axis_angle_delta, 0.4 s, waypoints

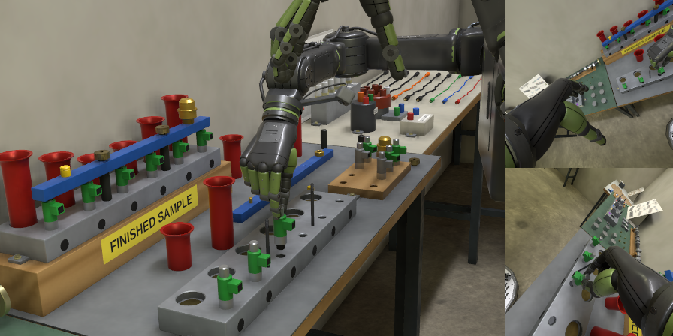R 414 103 123, -1 1 -100, 16 99 1, 1, tips 15 35 124, 16 59 125, 7 45 63, -10 43 56, -22 42 51. L 282 383 396, 0 0 -100, -100 0 0, 96, tips 15 12 123, 21 -106 124, 4 -106 125, -13 -107 122, -28 -104 102. Base. Camera 197 1100 519, 24 -92 -30, -97 -24 -4

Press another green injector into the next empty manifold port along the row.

right position: 0.0 -0.1 -0.4; rotation: 0.97 -0.09 0.24 1.0; gripper: 0.0; thumb: 0.1 1.4 -0.4; index: 0.3 -1.4 -0.5; middle: 0.0 0.0 0.0; ring: 0.0 0.0 0.0; little: 0.0 0.0 0.0
left position: 0.0 0.0 0.0
base: 0.0 0.0 0.0
